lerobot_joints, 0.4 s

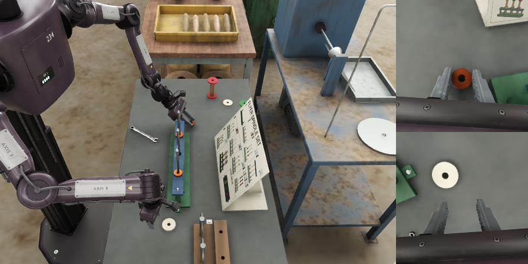R joints 45 25 -64 64 -73 -36 -66, 497 -155 71, 0 0 -100, -1 -100 0, 45. L joints 34 64 -101 81 21 -19 -90, 464 408 32, 71 2 -71, 4 -100 0, 32. Torso joints 872. Base. Camera 789 -678 1124, -18 67 -72, 96 27 2
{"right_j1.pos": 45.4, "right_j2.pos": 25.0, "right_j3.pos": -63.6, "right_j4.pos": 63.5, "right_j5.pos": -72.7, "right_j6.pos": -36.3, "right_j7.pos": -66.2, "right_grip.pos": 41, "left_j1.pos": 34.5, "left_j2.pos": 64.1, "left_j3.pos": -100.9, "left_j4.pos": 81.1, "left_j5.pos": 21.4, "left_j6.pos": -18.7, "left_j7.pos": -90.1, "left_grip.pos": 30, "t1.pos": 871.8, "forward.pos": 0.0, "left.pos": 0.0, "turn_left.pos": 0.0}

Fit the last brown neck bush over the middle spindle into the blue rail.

{"right_j1.pos": 45.3, "right_j2.pos": 25.1, "right_j3.pos": -63.6, "right_j4.pos": 63.6, "right_j5.pos": -72.7, "right_j6.pos": -36.3, "right_j7.pos": -66.1, "right_grip.pos": 41, "left_j1.pos": 37.2, "left_j2.pos": 74.3, "left_j3.pos": -98.8, "left_j4.pos": 98.4, "left_j5.pos": 18.5, "left_j6.pos": -26.3, "left_j7.pos": -92.8, "left_grip.pos": 20, "t1.pos": 871.8, "forward.pos": -0.1, "left.pos": 0.0, "turn_left.pos": 0.0}
